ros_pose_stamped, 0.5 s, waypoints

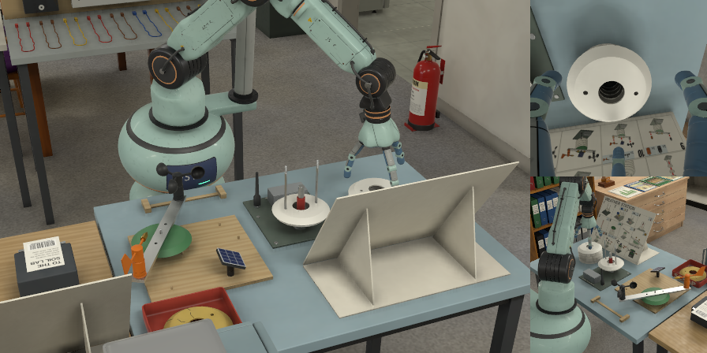R 433 371 124, 4 12 -99, 58 80 12, 142, tips 0 -82 146, 71 41 146, -71 41 147. Base. Camera 1753 -447 979, -81 32 -49, 37 93 0
pose: {position: {x: 0.4328, y: 0.3714, z: 0.1242}, orientation: {x: 0.306, y: 0.950, z: 0.062, w: 0.003}}
gripper: {position: 0.1421}
thumb: {thumb_x: 0.0000, thumb_y: -0.0819, thumb_z: 0.1462}
index: {index_x: 0.0706, index_y: 0.0409, index_z: 0.1464}
middle: {middle_x: -0.0713, middle_y: 0.0411, middle_z: 0.1467}
base: {forward: 0.0000, left: 0.0000, turn_left: 0.000}

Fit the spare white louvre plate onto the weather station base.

pose: {position: {x: 0.4304, y: 0.3654, z: 0.1080}, orientation: {x: 0.346, y: 0.938, z: 0.006, w: 0.001}}
thumb: {thumb_x: 0.0000, thumb_y: -0.0812, thumb_z: 0.1468}
index: {index_x: 0.0707, index_y: 0.0410, index_z: 0.1464}
middle: {middle_x: -0.0710, middle_y: 0.0410, middle_z: 0.1465}
base: {forward: -0.0001, left: 0.0002, turn_left: 0.000}
